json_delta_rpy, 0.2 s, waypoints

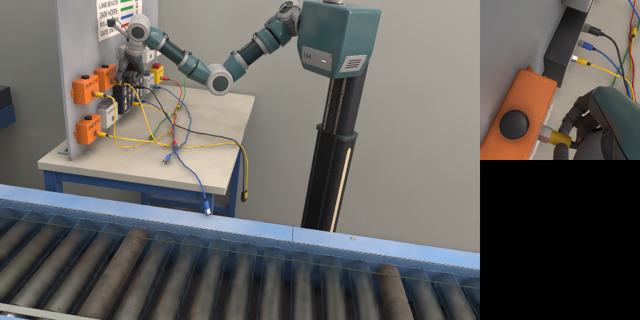R 610 -408 1043, 56 6 -83, -62 -64 -46, 0, tips 16 37 105, 18 60 108, 7 45 63, -10 43 56, -22 42 51. Base. Camera 1139 988 1486, -56 -71 -43, -81 58 9

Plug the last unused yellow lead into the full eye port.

{"arm": {"position": {"x": 4.1, "y": -4.5, "z": 0.7}, "rotation": {"roll": -0.1, "pitch": -0.2, "yaw": 0.2}, "thumb": {"thumb_x": 7.3, "thumb_y": 26.9, "thumb_z": -20.4}, "index": {"index_x": 8.1, "index_y": -30.6, "index_z": -24.0}, "middle": {"middle_x": 0.0, "middle_y": 0.0, "middle_z": -0.1}, "ring": {"ring_x": -0.4, "ring_y": -0.5, "ring_z": 0.4}, "little": {"little_x": 0.4, "little_y": 0.0, "little_z": 0.1}}, "base": {"forward": 0.0, "left": -0.1, "turn_left": 0.0}}
